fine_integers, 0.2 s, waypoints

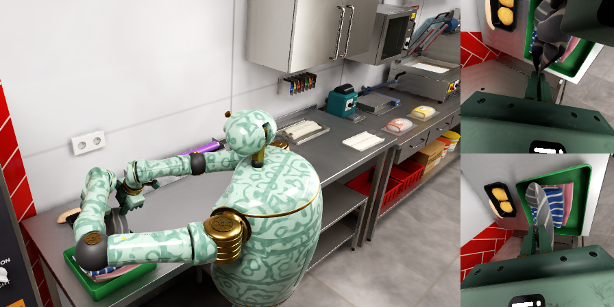R 492 70 258, 43 -3 -90, -83 38 -41, 8. L 542 174 271, 41 -8 -91, -83 38 -41, 4. Base. Camera -272 945 1105, 33 -81 -48, -92 -39 3
49206,7023,25785,-15279,22982,-3877,837,54205,17384,27085,-15366,23450,-4248,385,0,0,0

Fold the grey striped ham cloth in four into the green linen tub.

50733,6277,27411,-15125,22689,-4319,458,55727,16647,29004,-15200,23129,-4812,594,-9,3,6
